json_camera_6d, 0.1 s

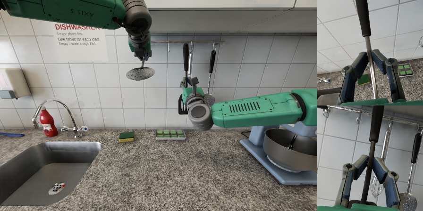R 130 -118 547, -6 -73 68, 100 -2 7, 9. L -65 -212 515, -2 10 99, 100 0 2, 9. Base. Head 0 20. Camera 474, 0 -94 -35
{"right": {"position": [0.130, -0.118, 0.547], "rotation": [0.036, -0.680, -0.732, 0.997, -0.023, 0.071], "gripper": 0.009}, "left": {"position": [-0.065, -0.212, 0.515], "rotation": [-0.001, -0.995, 0.100, 1.000, 0.000, 0.015], "gripper": 0.009}, "base": [0.000, 0.000, 0.000], "head": [0.000, 0.349]}

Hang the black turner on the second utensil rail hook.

{"right": {"position": [0.130, -0.118, 0.547], "rotation": [0.035, -0.680, -0.733, 0.997, -0.025, 0.070], "gripper": 0.000}, "left": {"position": [-0.065, -0.207, 0.518], "rotation": [-0.002, -0.995, 0.099, 1.000, -0.001, 0.016], "gripper": 0.000}, "base": [0.000, 0.000, 0.000], "head": [0.000, 0.350]}
